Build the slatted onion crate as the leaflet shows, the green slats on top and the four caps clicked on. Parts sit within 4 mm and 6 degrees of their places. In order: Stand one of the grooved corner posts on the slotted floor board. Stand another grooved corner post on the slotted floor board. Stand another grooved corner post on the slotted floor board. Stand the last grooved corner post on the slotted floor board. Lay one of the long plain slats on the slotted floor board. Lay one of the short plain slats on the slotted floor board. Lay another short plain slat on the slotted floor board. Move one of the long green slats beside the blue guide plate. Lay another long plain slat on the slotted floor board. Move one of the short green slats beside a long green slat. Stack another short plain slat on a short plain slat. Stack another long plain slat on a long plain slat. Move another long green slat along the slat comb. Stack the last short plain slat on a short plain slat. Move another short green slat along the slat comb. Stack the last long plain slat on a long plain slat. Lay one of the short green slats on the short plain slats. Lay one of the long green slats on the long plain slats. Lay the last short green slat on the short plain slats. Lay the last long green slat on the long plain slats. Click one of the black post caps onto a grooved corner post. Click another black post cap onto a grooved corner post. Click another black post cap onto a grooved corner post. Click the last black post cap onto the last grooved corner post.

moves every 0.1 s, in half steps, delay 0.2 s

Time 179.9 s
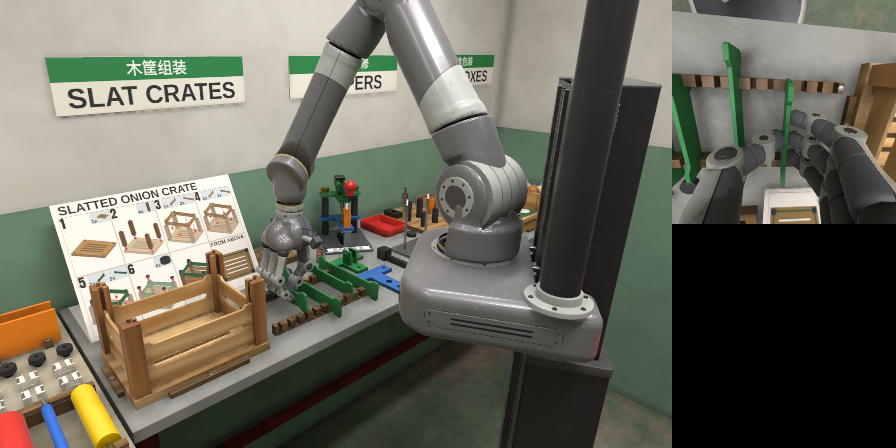C520 R470620489494600496425493434001t500489675i530514678m500513678r470513678e526468477

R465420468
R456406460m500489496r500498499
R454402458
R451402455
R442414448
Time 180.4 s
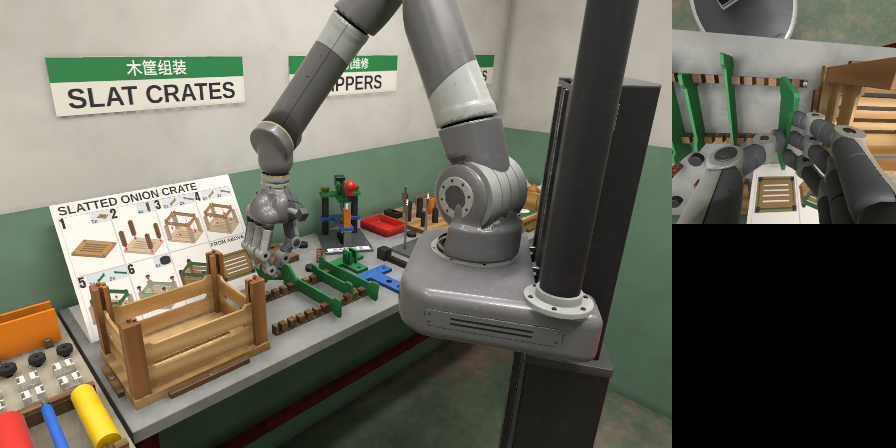C520 R461599481494600496425493434001t500490674i530513678m500515678r470508677e534460463

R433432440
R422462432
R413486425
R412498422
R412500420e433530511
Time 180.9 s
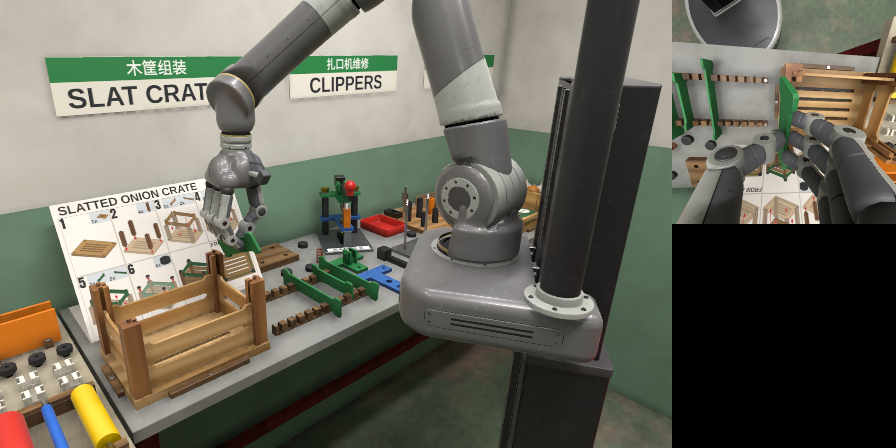C520 R443581464495600496425493434001t500490674i530512678m500515678r470509677e528460458

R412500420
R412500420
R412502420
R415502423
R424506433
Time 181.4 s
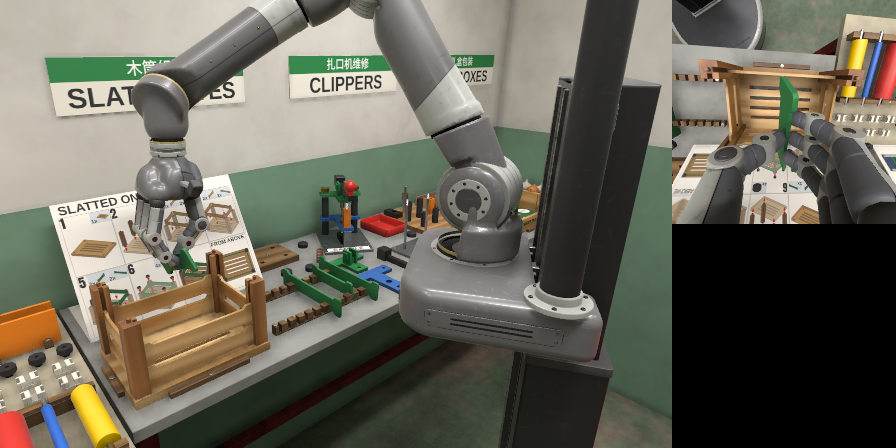C520 R419581442496600496425494434001t500490674i530512678m500515678r470509677e508470458

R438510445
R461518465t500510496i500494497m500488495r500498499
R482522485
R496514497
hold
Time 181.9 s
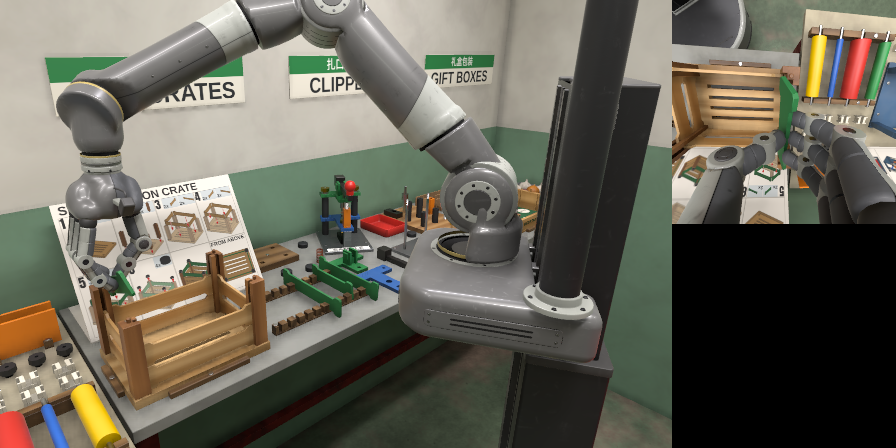C520 R402585427496600496425494434001t500490674i530512677m500514678r470509677e494480453

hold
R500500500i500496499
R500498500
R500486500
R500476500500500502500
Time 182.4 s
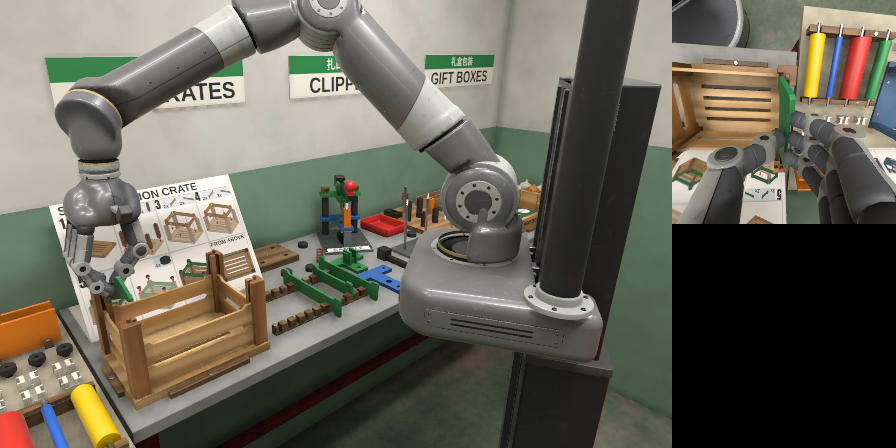C520 R402586427495600496425493434001t500490674i530512677m500514678r470510677e494480453

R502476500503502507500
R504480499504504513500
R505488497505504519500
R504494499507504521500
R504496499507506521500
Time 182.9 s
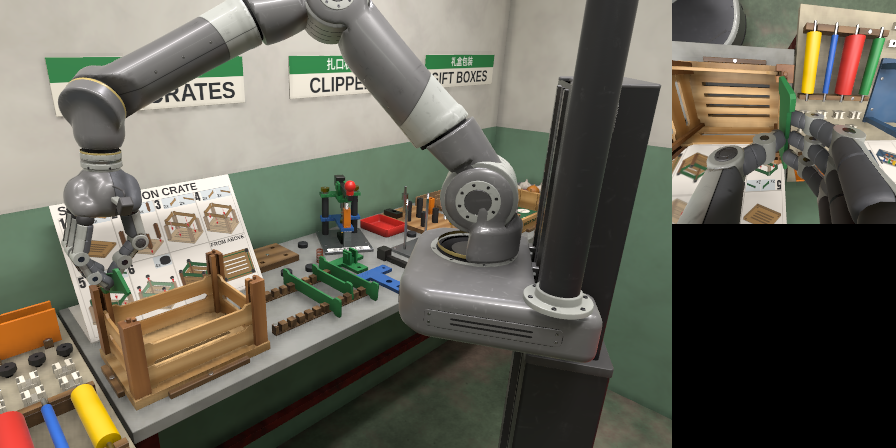C520 R402580427487599498424489435001t500490674i530512677m500514678r470510677e501474452

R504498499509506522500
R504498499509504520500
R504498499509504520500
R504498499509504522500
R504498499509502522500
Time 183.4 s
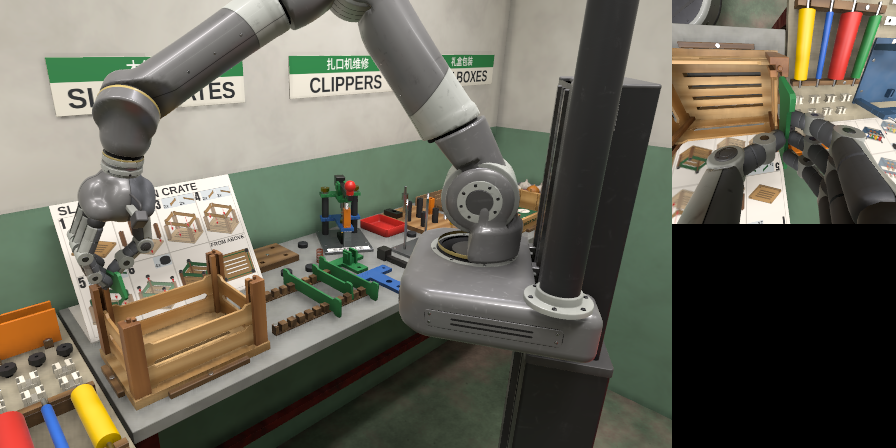C520 R403580427468595506425479438001t500490674i530512677m500514678r470510677e509467446

R504504499509502518500
R502514498506502511500
R500522498503500507500i500495498m500487495r500498500
R502524500
R502514500
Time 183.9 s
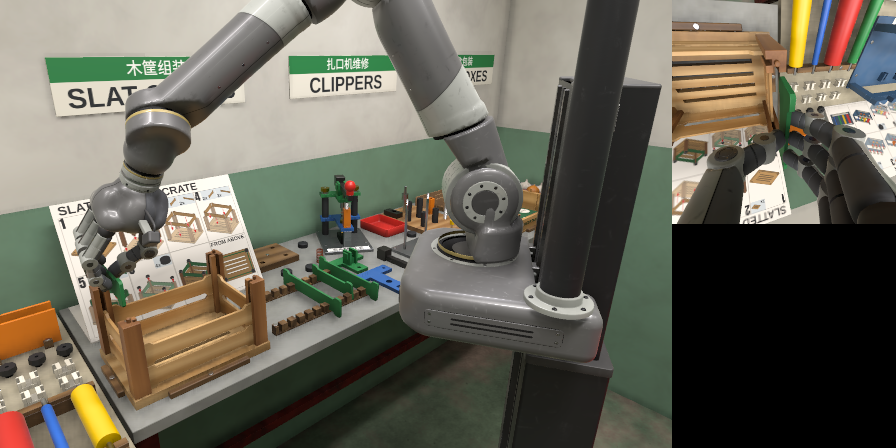C520 R403581426454588513427471438001t500490674i530512677m500514678r470510677e513465440

hold
hold
hold
R500510500
R500518500502502502500t500509496i500496498m500487494
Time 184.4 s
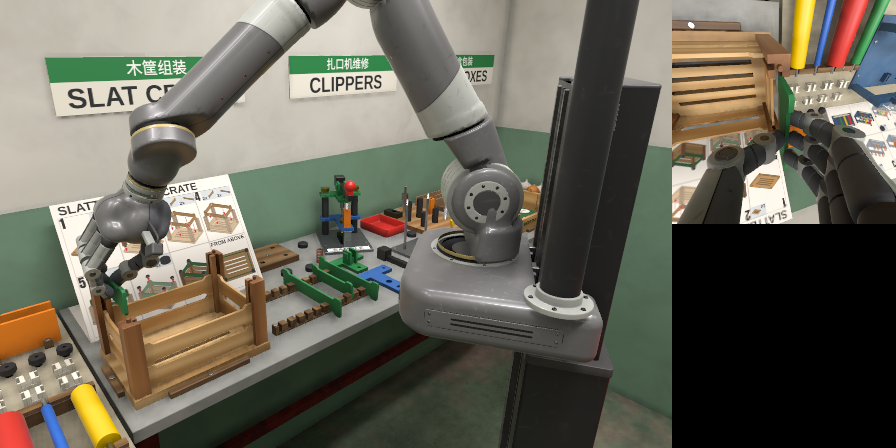C520 R403584426453587513428471437001t500490675i530511677m500514678r470510678e512465439

R500522500
R500520498
R500514500
hold
hold
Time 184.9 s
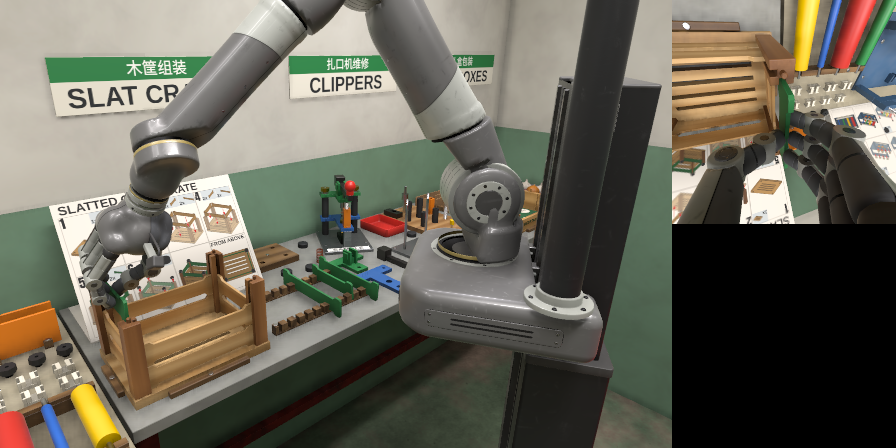C520 R403589426452587514428471438001t500490675i530511677m500514678r470510678e510466437

hold
R500510502
R500522502
R500532500
R502536500
R502532500
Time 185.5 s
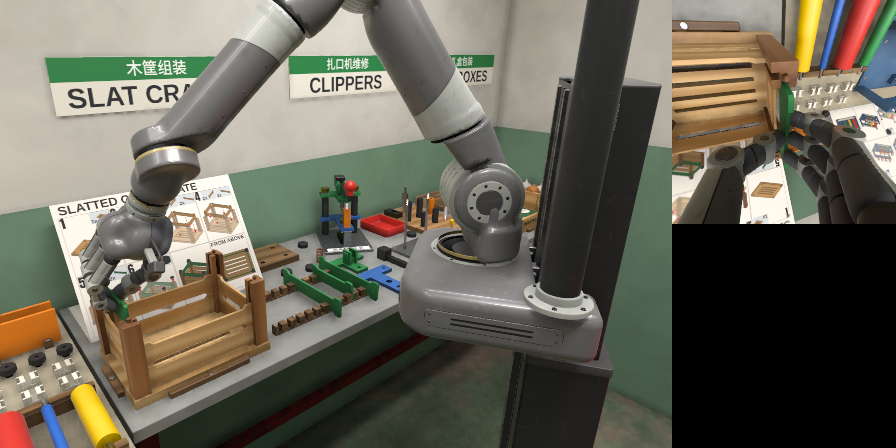C520 R403592426452587514427470438001t500490675i530511677m500514678r470510678e507468436

R500522500
hold
R500504500
hold
hold
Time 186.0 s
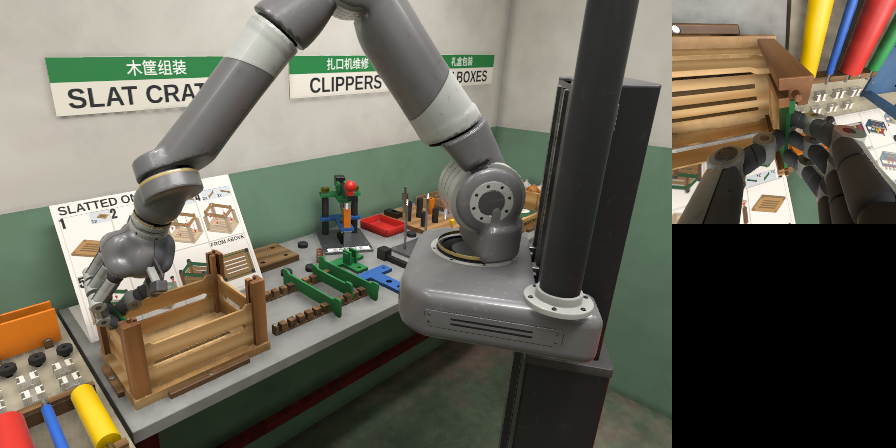C520 R403599426452587514428470438001t500490675i530511677m500514678r470510678e505470435

R500500502t500504498i500499499m500493497r500499499
Rt500501500i500499500m500499500r500500501
R500498500t500498500i500501500m500501500r500502500
R500498500t500497500i500503500m500503500r500503500
Rt500496500i500504500m500503500r500505500
Rt500491500i500507500m500507499r500509500
Rt500491501i500506501m500504500
Ri500503501m500501500
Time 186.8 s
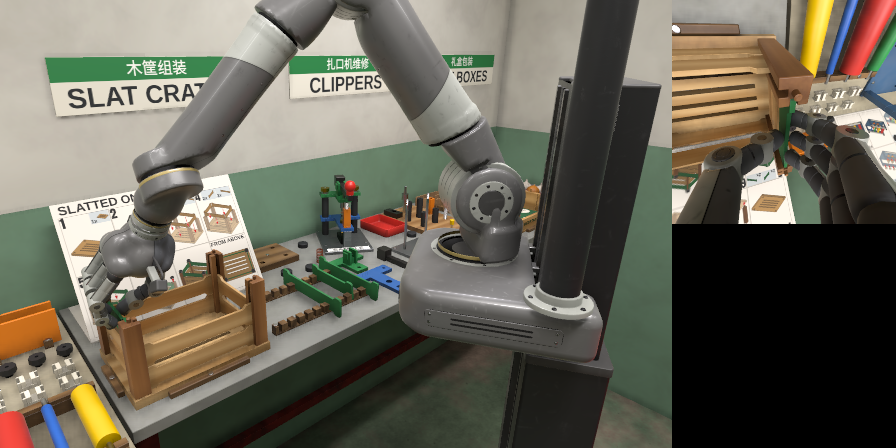C520 R403598426452587514428471438010t500485675i530516677m500519678r470515678e505470435

R500496500i500501501e501498508
R502482502i500501501
R505466505t500502500i500497500m500496500r500497500
R523456520498500498500t500503499i500499499m500498499r500498499
R542452539495500493500t500502500i500497500m500497500r500497500
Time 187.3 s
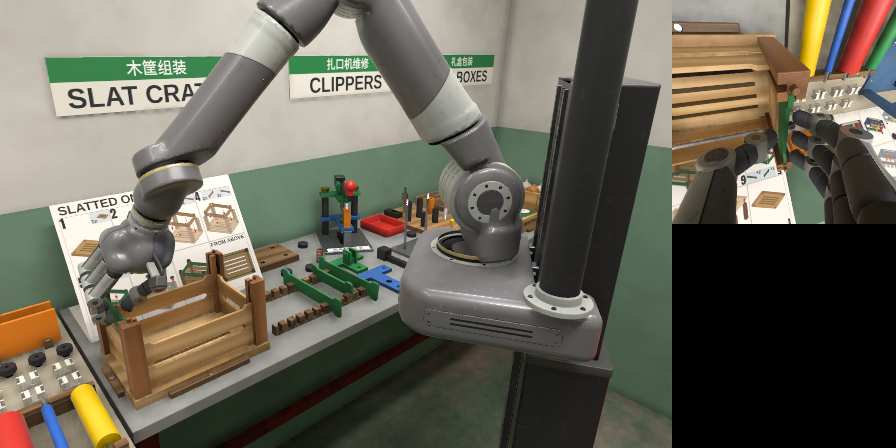C520 R404594427452587514428470438017t500479676i530519678m500519678r470519678e507468437

R563460561494498489500t500504499i500498499m500497499r500498499
R579474574494498487500t500500501i500499500m500499500r500499500
R586492581494498487500t500504499i500498499m500498499r500498499e566474527
R588506582494498485500t500499501i500500501m500500501r500500501
R586520581494498485500
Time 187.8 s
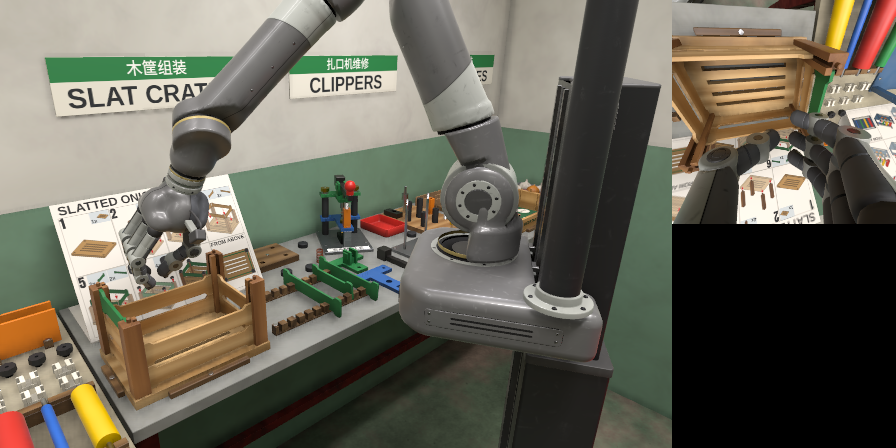C520 R422586444460591510426474438011t500482675i530517677m500516678r470517677e525460446

R587534583494498485500
R586542583492498485500
R584544581494498485500
R584544579494498485500
R585542577494498485500
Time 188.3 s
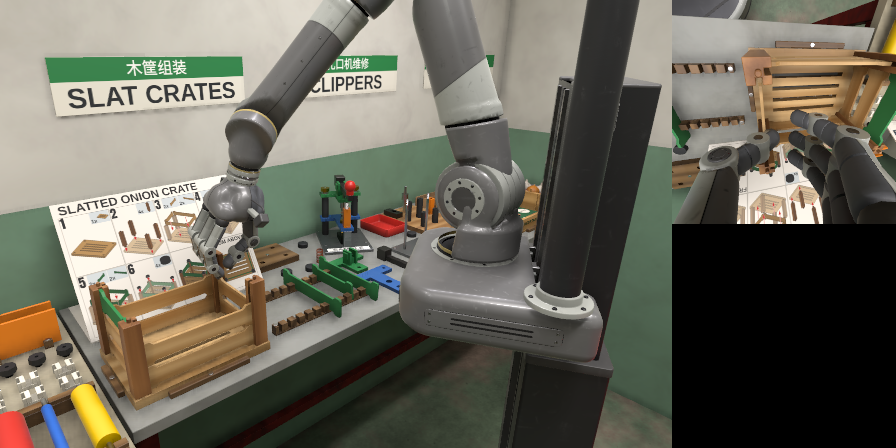C520 R446595466472596504424481438011t500482676i530517678m500516679r470517678e534458455

R584542579496496485500
R584542579497496483500
R582542579497496483500
R580542578496496485500
R575540571496498487500
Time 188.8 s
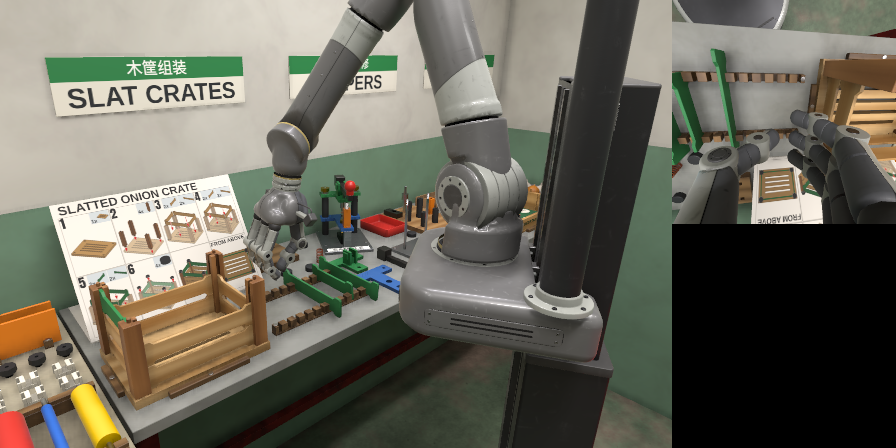C520 R469607488486599498424488436011t500482676i530517678m500516679r470517678e536461468

R565538561498498488500
R542536539499498492500
R517532517
R505520505
R500506500502500498500
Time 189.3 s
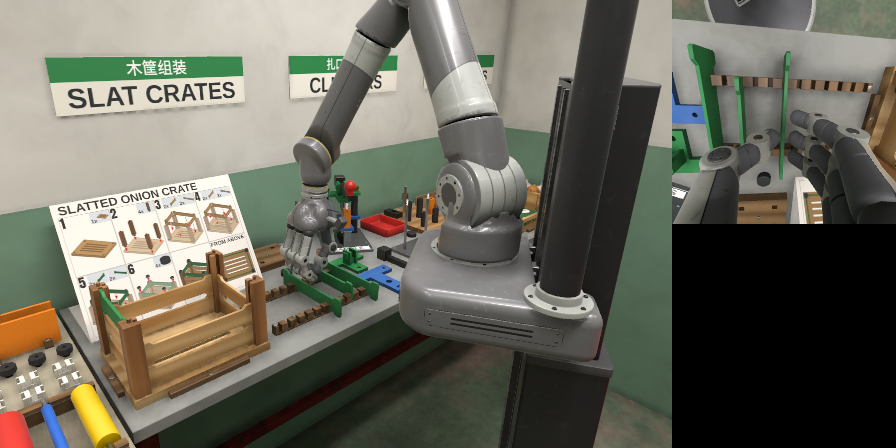C520 R484618501494600495425492434011t500482676i530517678m500516679r470517678e536466480

hold
hold
R500514500
R498526498498500500500
R498530498
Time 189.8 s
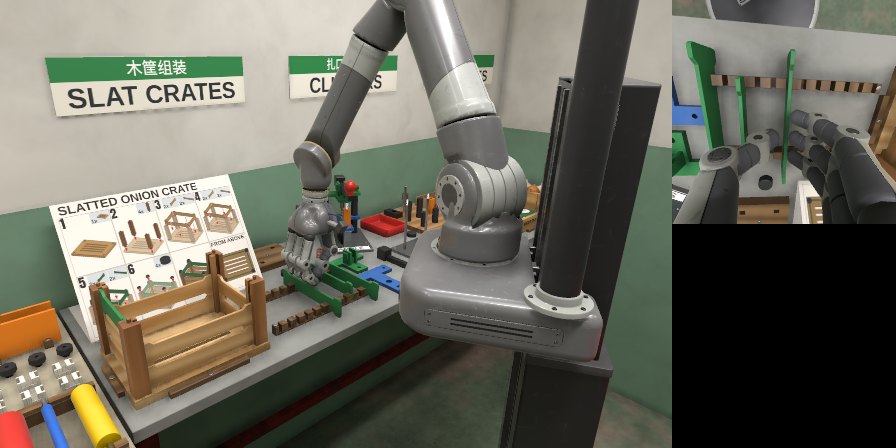C520 R484620502495600496425494434011t500482676i530517678m500516679r470517678e534467481

R500526500
R500524500
R500522500
R500512500
hold
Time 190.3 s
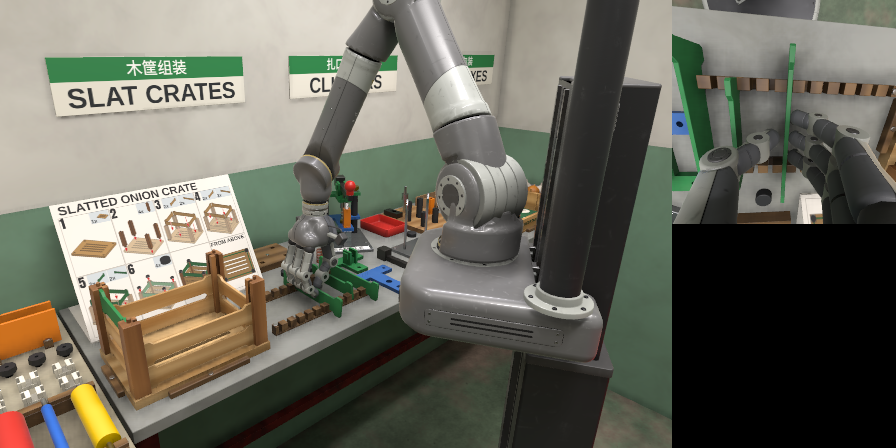C520 R484627501495600495425493434011t500482676i530517678m500516679r470517678e530471486

hold
Rt500504500i500495500m500494499r500495500
Rt500505500i500494500r500494500
Rt500505500i500499500m500498500r500498500
Rt500505500m500500499r500500499
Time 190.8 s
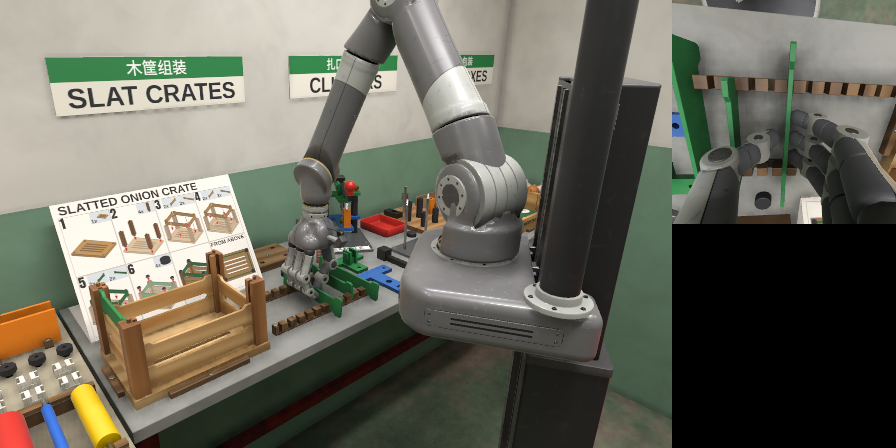C520 R484627501495600495425493434007t500484676i530515679m500515679r470515679e530471486

Rt500505500i500501499
Rt500501499i500497499m500497499r500497499
Rt500505497i500494498m500494498r500494498
Rt500509495i500491497m500491497r500491497
Rt500512494i500490497m500490497r500490497
R502498502i500491497
R500486500
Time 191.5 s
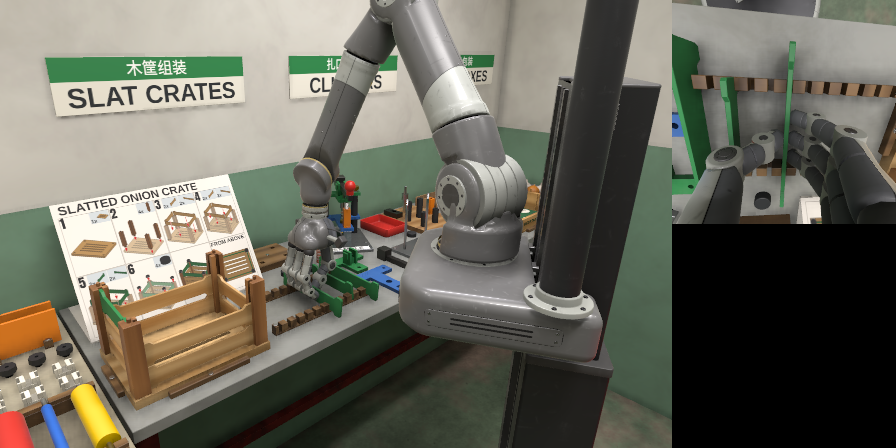C520 R484627501495600495425493434002t500489675i530514678m500514678r470514678e530471486

R498472500
R498466498
R493466495500502500500
R482466489500510500500
R466460482500520500500
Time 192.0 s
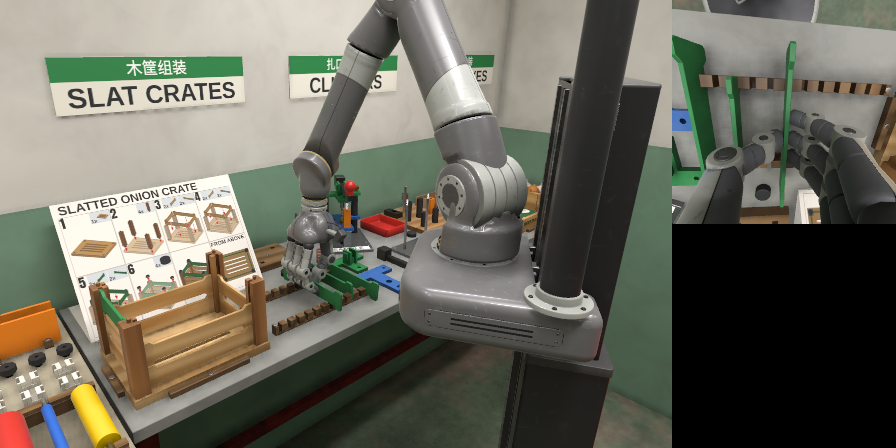C520 R483622501495600495425493434001t500489675i530513678m500513678r470513678e533467482

R444450468500534500500
R428442460500546500500
R418438456500554500500
R414436455500556500500
R413434453498556500500
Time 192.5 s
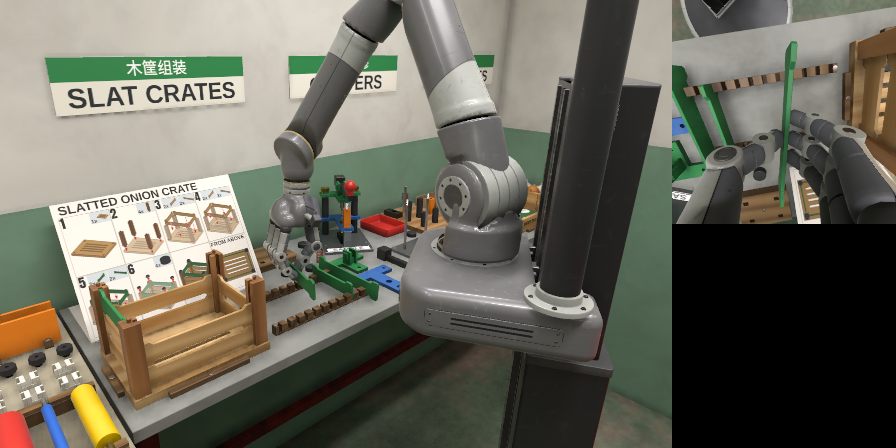C520 R469608493494600498408493460001t500489675i530513678m500513678r470513678e531462468

R415434453498556500500
R415436453500556500500
R412436455500556500500
R413440453500556500500
R411448453500556500500
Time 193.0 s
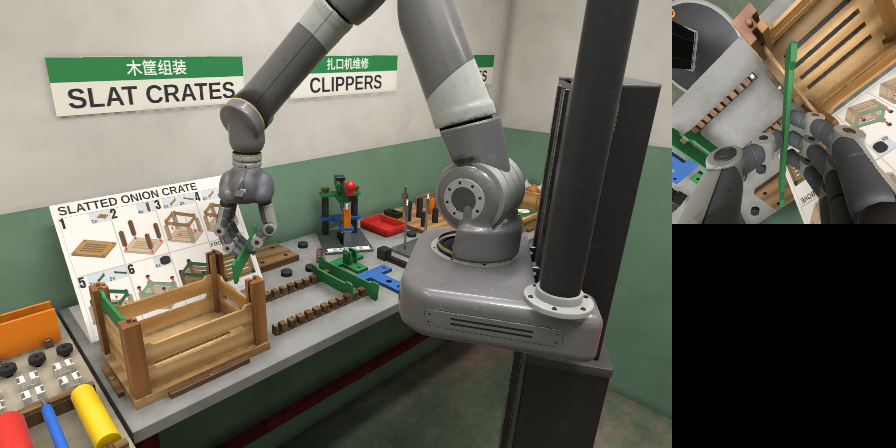C520 R445590480494600501401494514001t500489675i530513678m500513678r470513678e525461457

R403468449500556502500e445524491
R399488447500554502500
R411508453500550500500
R426520459502542500500
R454526474502526502500
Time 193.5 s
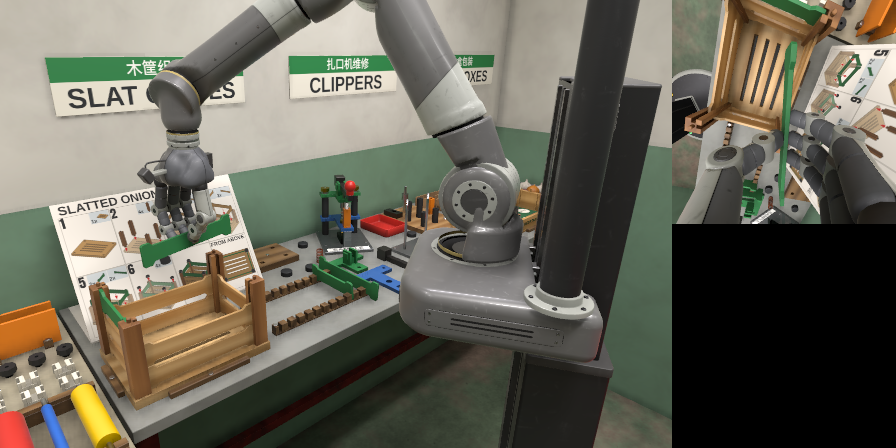C520 R419580466496600504422494562001t500489675i530513678m500513678r470513678e508469453

R479526490499512504500
R496516499
hold
hold
hold
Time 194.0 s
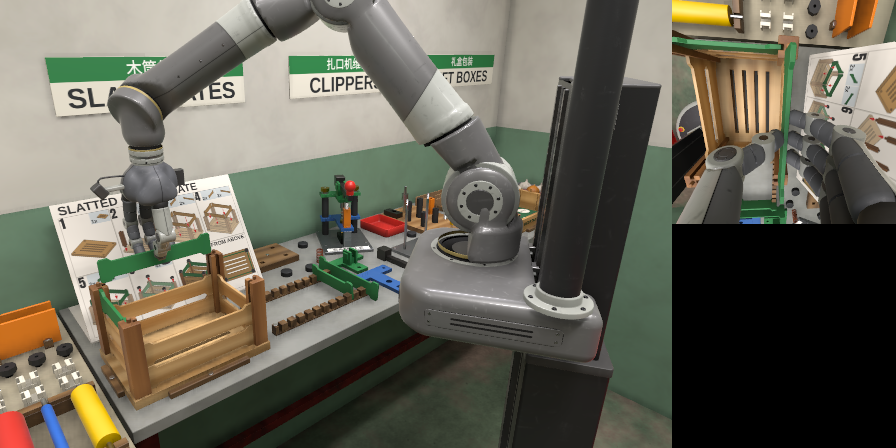C520 R410586461496600505434493575001t500489675i530513678m500513678r470513678e502473452

R500498500504500503500
R500500500507498505500
R502506500
R502514502504500503500
R500518502
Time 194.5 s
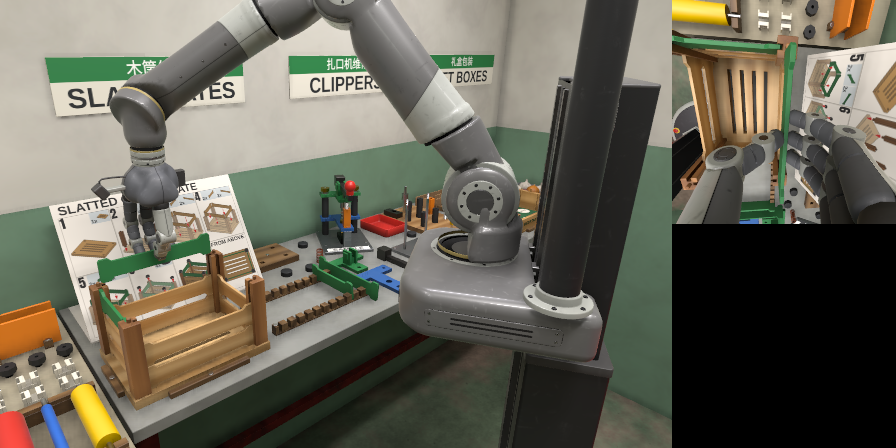C520 R410586461493599508434489574001t500489675i530513678m500513678r470513678e503472451

R500518498
hold
hold
hold
Rt500511495i500493497m500492496
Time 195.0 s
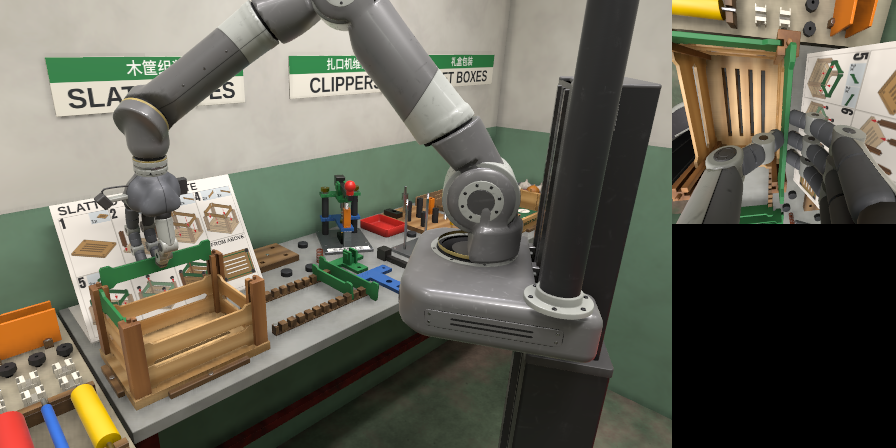C520 R410590461492599509434488574001t500489675i530513678m500513678r470513678e502473450

R500502500
R500512500
R502522500
R500530500
R500534500
R500530500
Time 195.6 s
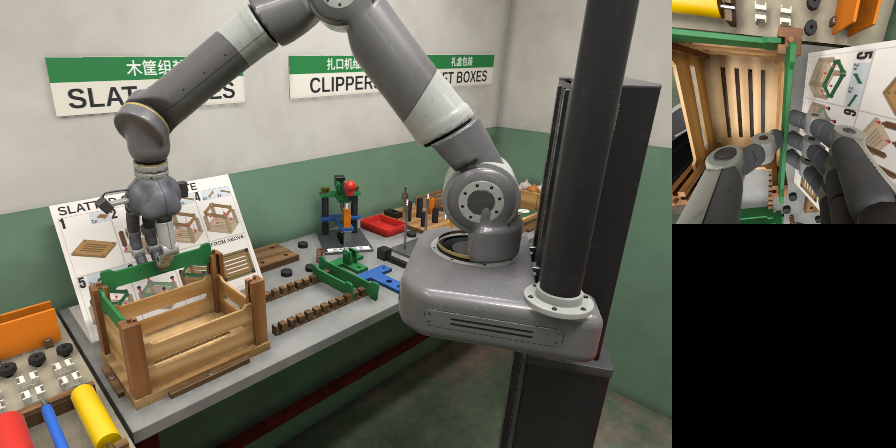C520 R410593461492599509434488574001t500489675i530513678m500513678r470513678e500474451

R500522500
hold
R500502502
hold
hold
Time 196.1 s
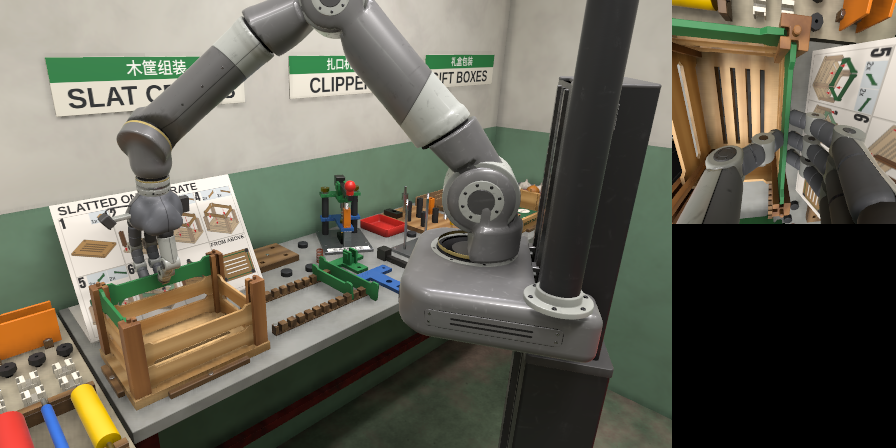C520 R410599461492599509434488574001t500489675i530513678m500513678r470513678e498476451

R500500500t500508497i500495498m500494498r500494497
Rt500503499i500498499m500498499r500498499
R500498500t500499500i500501500m500501500r500501500
Rt500498500i500502500m500502500r500502500
Rt500497500i500503500m500503500r500503500
Rt500496500i500504500m500504500r500504500
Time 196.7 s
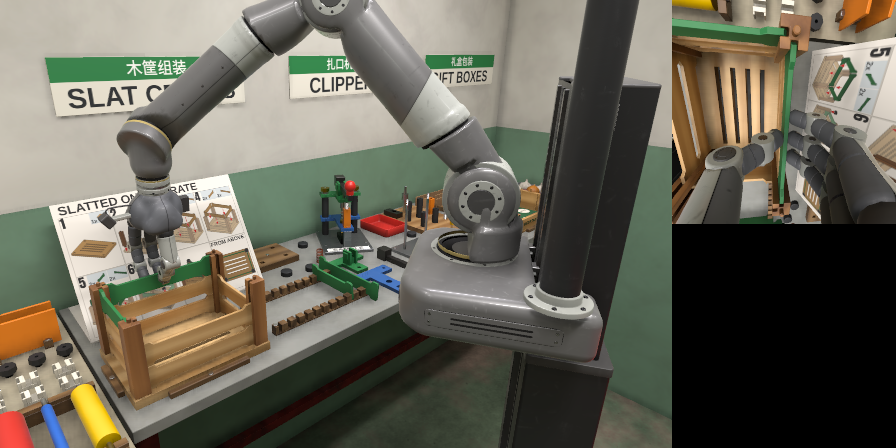C520 R410599461492599509434488574004t500487675i530515678m500514678r470514678e498476451

Rt500492500i500506500m500506500r500505500
Ri500503500m500504500
R500498500i500502500m500502500
R502484502
R506468503500498500500t500501501i500497500m500497500r500497500
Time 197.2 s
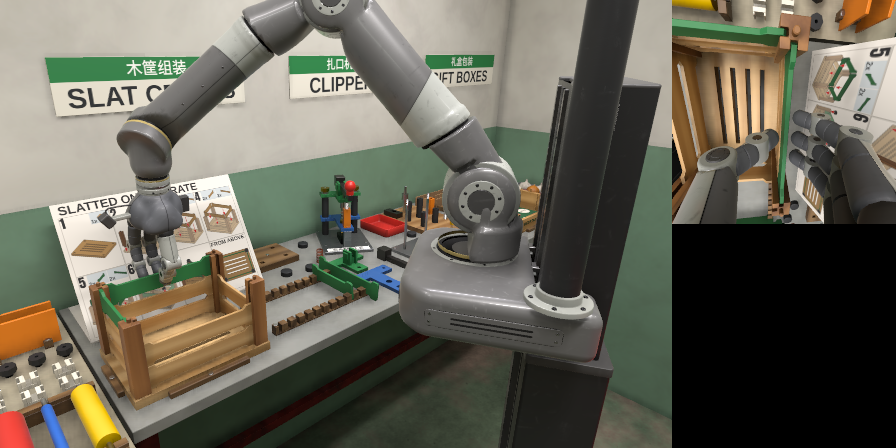C520 R410599461492599509434488574017t500480675i530520678m500520678r470519678e498476451

R526454514500486500500t500502499i500498499m500498499r500498499
R552448529498474498500t500500501i500498500m500498500r500498500
R579458548498462498500t500503499i500498499m500498499r500498499
R600476559498452498500t500500501i500499500m500499500r500499500
R607490564498448498500t500504499i500498500m500498500r500498500
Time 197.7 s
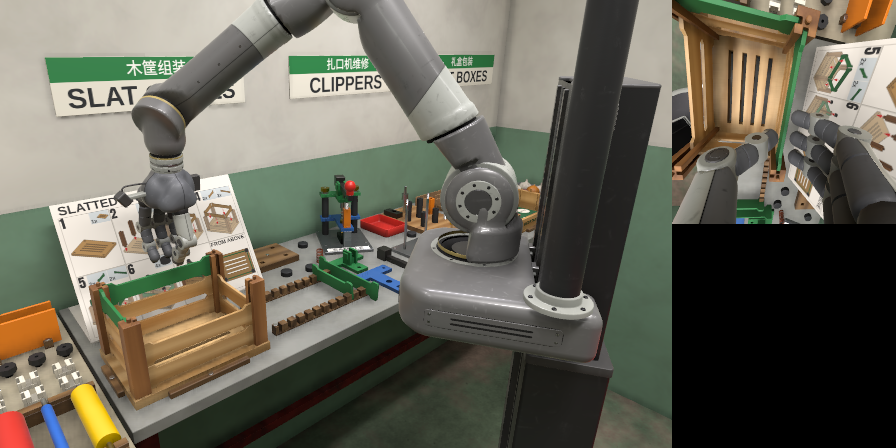C520 R421587468491599508421488560014t500480676i530518678m500518678r470517678e511467453

R609500565498446498500t500500501i500499500m500500501r500500501
R609512563499446496500t500503499i500499500m500499500r500499500
R609522565501446496500t500499500r500501500
R603536562501446496500
R601546561499446496500
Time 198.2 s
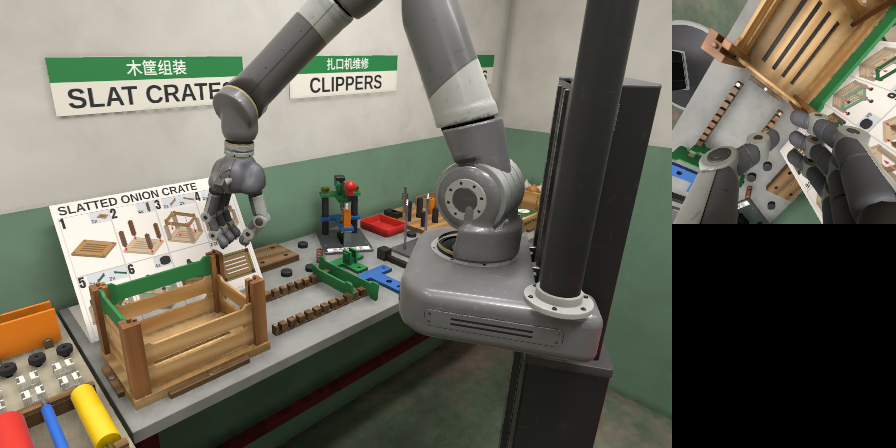C520 R451589486490599502401490514011t500482675i530516678m500517678r470516678e531459458

R599552561499448496500
R600556559500448498500
R598556557502446498500r500499500
R596556557503446496500e523514555
R590552554501450496500
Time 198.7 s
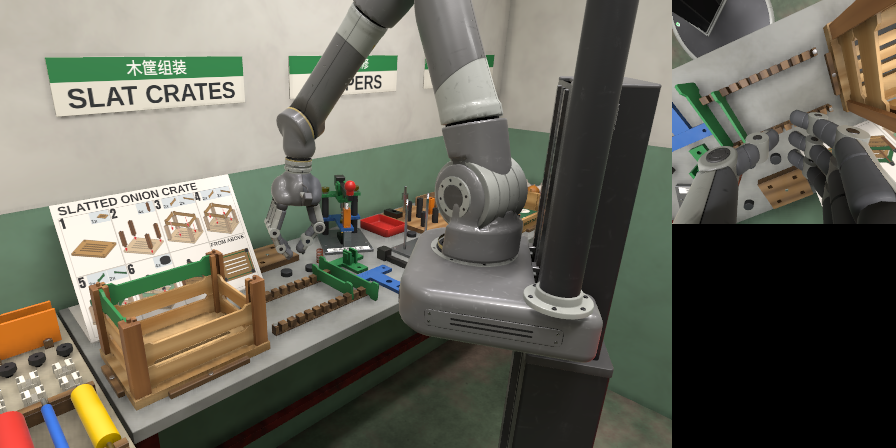C520 R479603502492600497407492463012t500481675i530516678m500516678r470517678e538460467

R581550548500456498500
R555544534502470498500
R526538516502486498500
R507524505i500501500
R502508500
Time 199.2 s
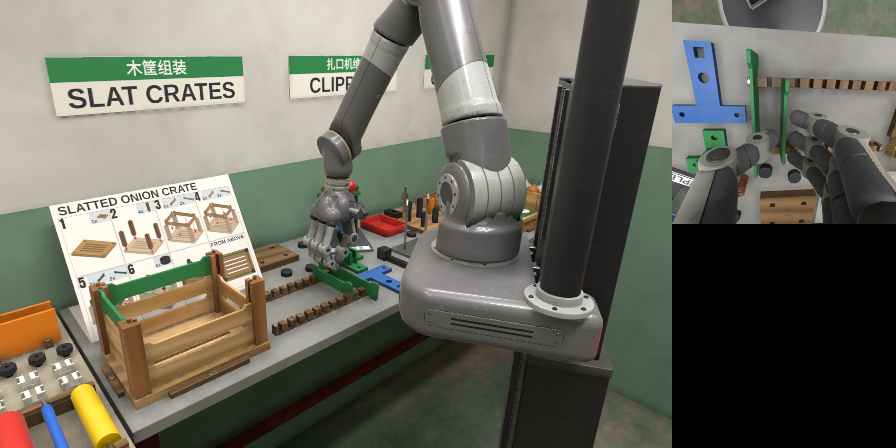C520 R497616513495600495425493434012t500481675i530516678m500516678r470516678e543465481

hold
hold
R498512500
R498526500500498500500
R498530500
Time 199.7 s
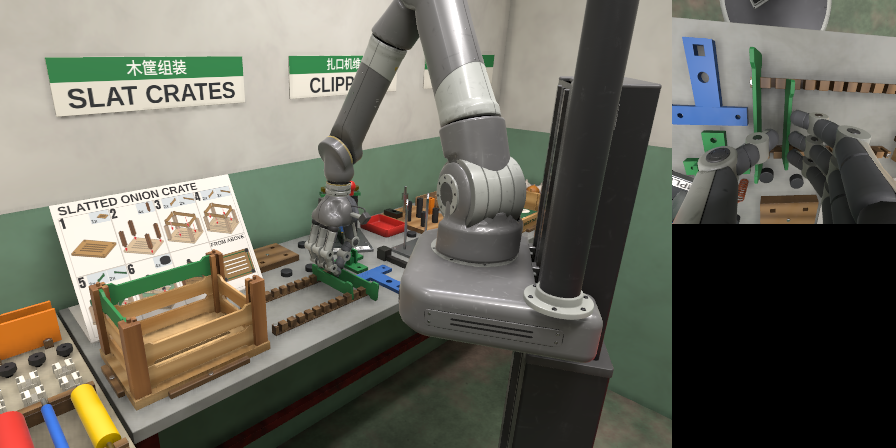C520 R497619513495600496425494434012t500481675i530517678m500516678r470516678e542466483

R500526500
R500522500
R500520500
R500512500
hold
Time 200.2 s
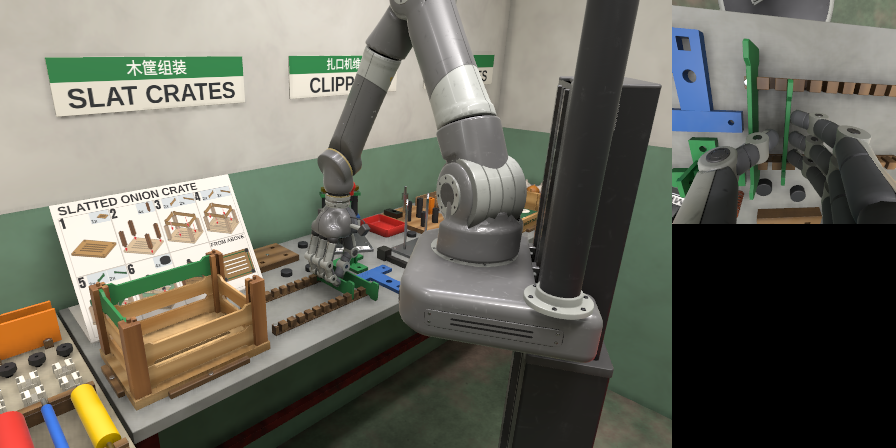C520 R497626513495600496425493434012t500481675i530517678m500516678r470516678e538470488

hold
R500500500t500503500i500497500m500497500r500496500
Rt500504500i500496500m500496500r500495500
Rm500496500r500495500
Rt500504500i500501500m500501500r500501499
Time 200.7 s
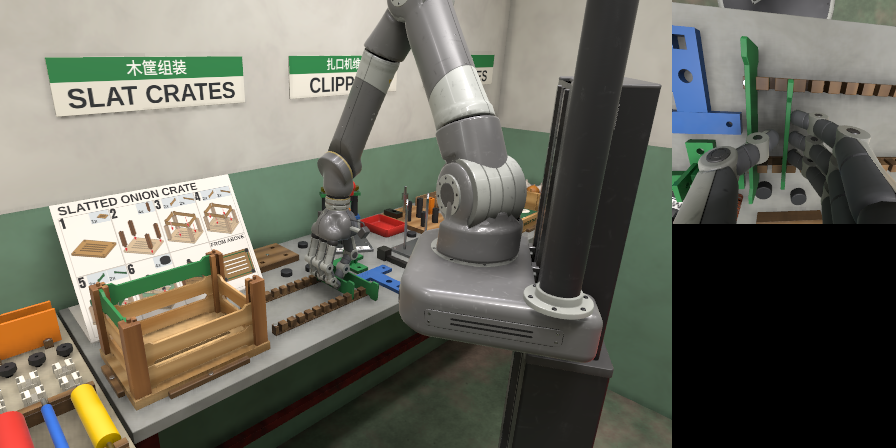C520 R497626513495600496425493434009t500483675i530515678m500515678r470515678e538470488

Rt500504500r500501499
Rt500504501
R502500500t500504500
Rt500502500
Rt500504498i500497499m500497499r500497499
Rt500508496i500494498m500494498r500494498
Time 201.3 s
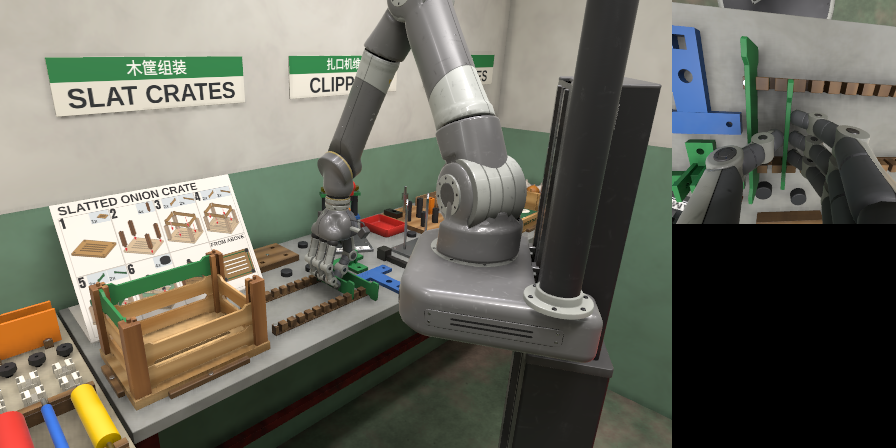C520 R497626513495600496425493434005t500488676i530517678m500516678r470516678e538470488

Rt500512493i500492497m500492497r500492497
Rt500511494
Rt500511495i500493498m500492498r500492498
hold
hold
R500486500m500493497r500493497
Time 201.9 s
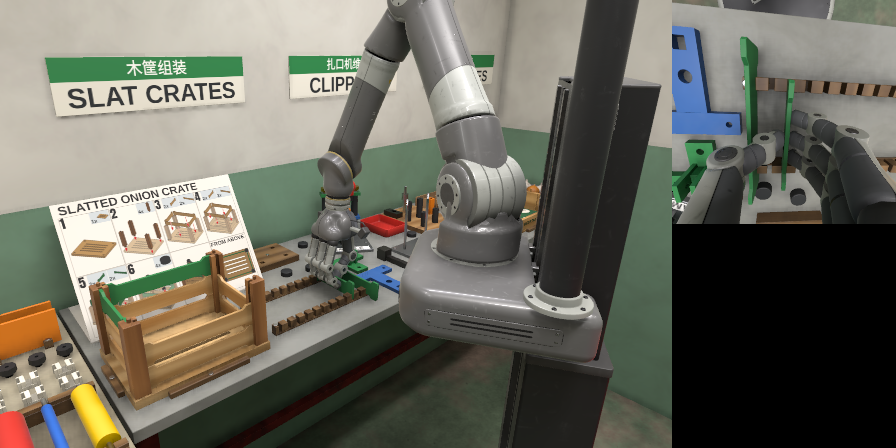C520 R497626513495600496426493434001t500490675i530515678m500514678r470514678e538470488

R498472500
R496466497
R493468493
R484464485
R474456475
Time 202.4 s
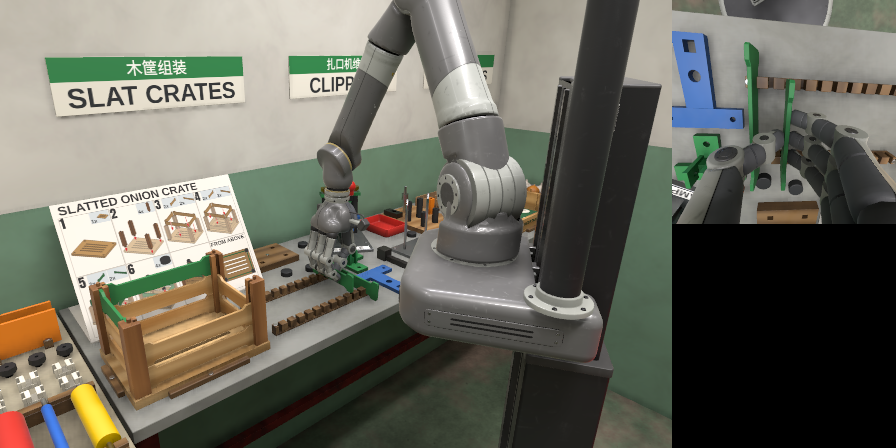C520 R496620512495600496425493434001t500490675i530515678m500514678r470514678e541466483

R456444460
R442436448
R435430441
R435428439
R433428438
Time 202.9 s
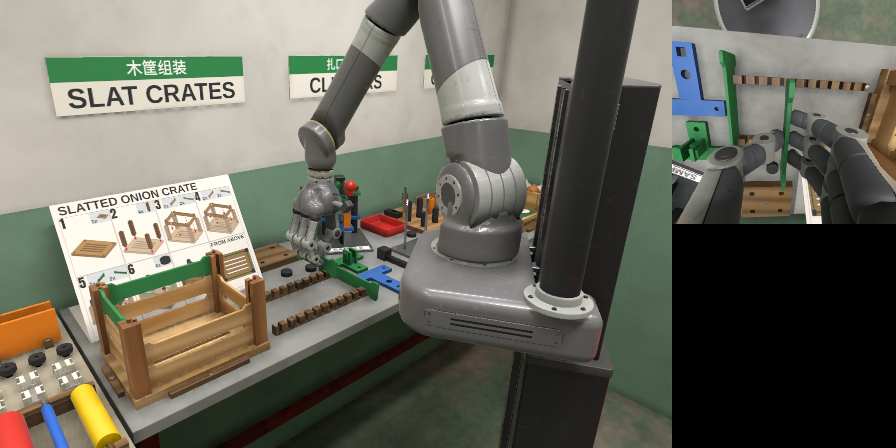C520 R483603500495600496425494434001t500490675i530515678m500514678r470514678e541460468

R433430438
R433428438
R431432438
R426452433
R420474430
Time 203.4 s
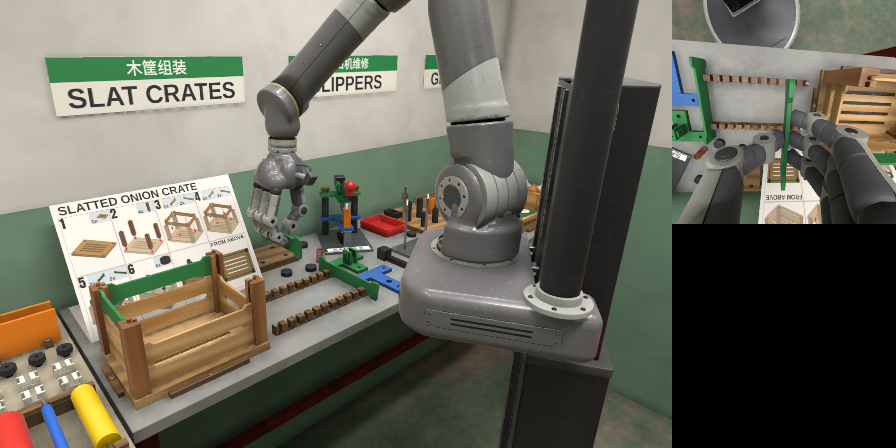C520 R465583483495600496425494434001t500490675i530515678m500514678r470514678e542456455

R426498433
R438516445
R461528465
R484528485
R497516495
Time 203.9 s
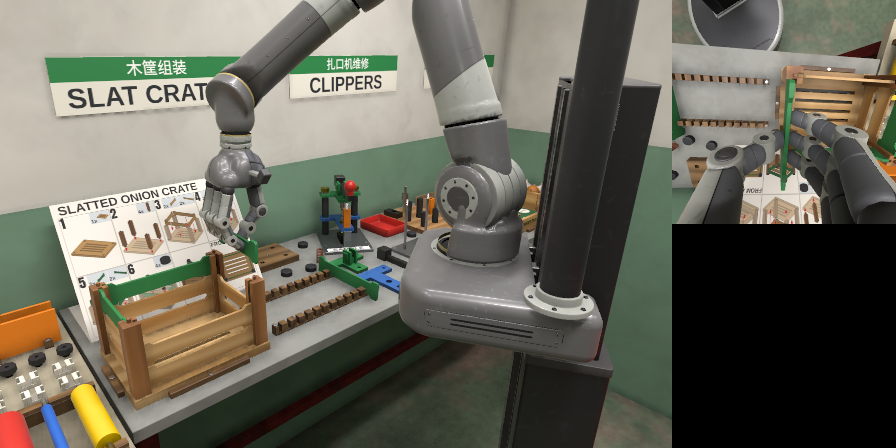C520 R447583467496600496425494434001t500490675i530515678m500514678r470514678e531459459

hold
hold
R500500502
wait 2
R500510500
R498520502
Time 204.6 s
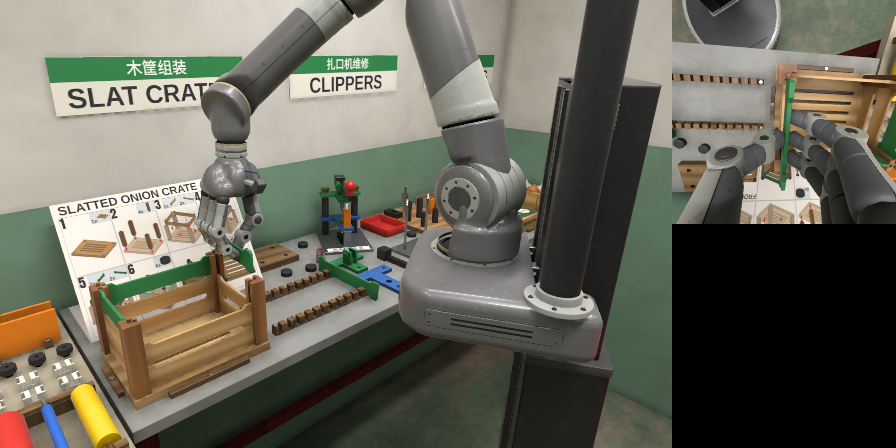C520 R446586466495600496425493434001t500490675i530515678m500514678r470514678e530460459

R498526502500500498500
R500524500
R500514498
hold
hold
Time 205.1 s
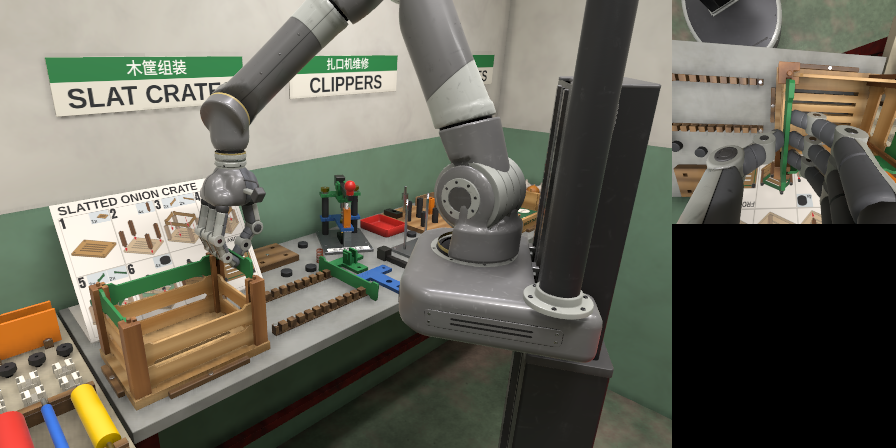C520 R446591466496600496425494434001t500490675i530515678m500514678r470514678e527462462

R500510500
R500522500t500510496i500493497r500493497
R500530500
R500534500
R500530500
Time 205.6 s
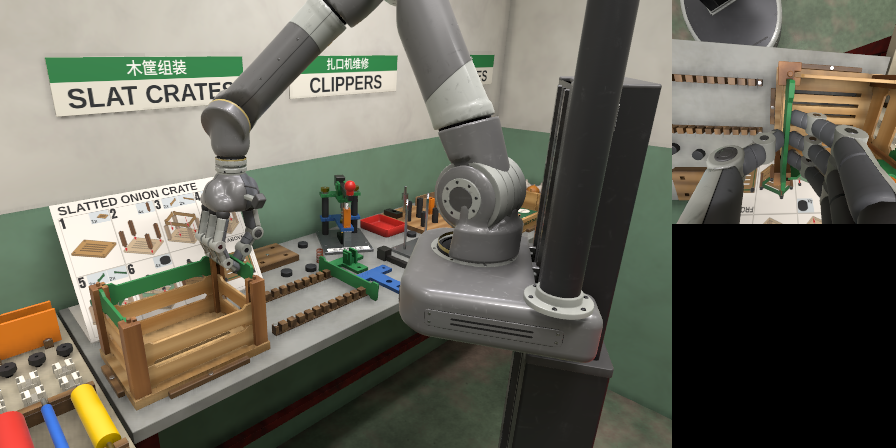C520 R446594466496600496425494434001t500490675i530514678m500514678r470513678e525463463

R500522500
R500510500
hold
hold
Rt500508497i500495498m500495498r500495498
